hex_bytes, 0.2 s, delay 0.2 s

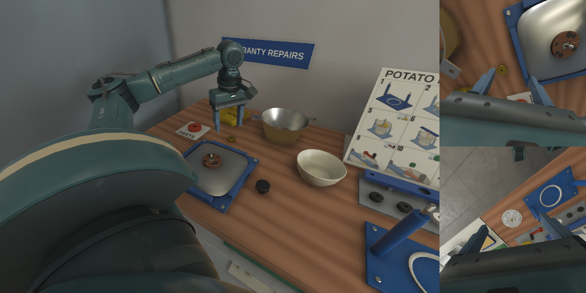R 478 135 -65, 0 100 0, -58 0 82, 110. L 29 300 508, 1 100 1, -90 2 -45, 71. Base. Head 55 38. Camera 1189, 0 61 79, 100 0 0

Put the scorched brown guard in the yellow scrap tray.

8008008008008008000009B59258337F27FBAFF5AA800800800800800
